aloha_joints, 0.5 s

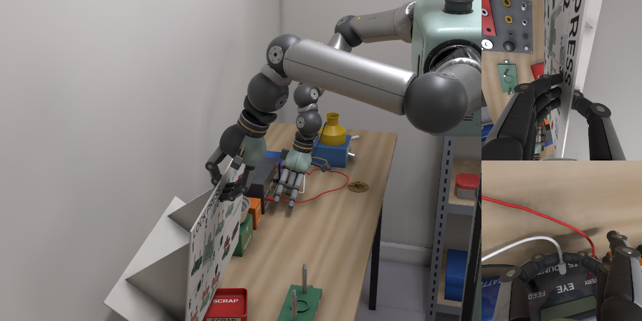R joints 67 53 -106 110 -45 -29 56, 458 -214 36, 23 14 -96, 17 97 18, 1, tips 0 -12 129, 23 77 146, 0 7 131, -23 77 146. L joints 138 73 -125 110 -74 4 -61, 550 420 399, 41 -5 -91, 90 -11 41, 0, tips 0 9 144, 23 -7 146, 0 -7 146, -23 -7 146. Torso joints 848. Base. Camera 336 1607 1056, 13 -89 -44, -99 -13 -4
[2.412, 1.275, -2.190, 1.927, -1.295, 0.078, -1.058, 0.00, 0.000, 0.009, 0.144, 0.023, -0.007, 0.146, 0.000, -0.007, 0.146, -0.023, -0.007, 0.146, 1.170, 0.923, -1.842, 1.916, -0.782, -0.509, 0.983, 0.01, 0.000, -0.012, 0.129, 0.023, 0.077, 0.146, 0.000, 0.007, 0.131, -0.023, 0.077, 0.146, 0.848, 0.000, 0.000, 0.000]

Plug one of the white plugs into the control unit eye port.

[2.415, 1.279, -2.189, 1.932, -1.295, 0.074, -1.058, 0.00, 0.000, -0.015, 0.129, 0.023, 0.005, 0.140, 0.000, 0.005, 0.141, -0.023, 0.005, 0.140, 1.163, 0.920, -1.836, 1.891, -0.758, -0.507, 0.965, 0.00, 0.000, -0.006, 0.126, 0.023, 0.077, 0.145, 0.000, -0.003, 0.125, -0.023, 0.077, 0.145, 0.848, 0.000, 0.000, 0.000]
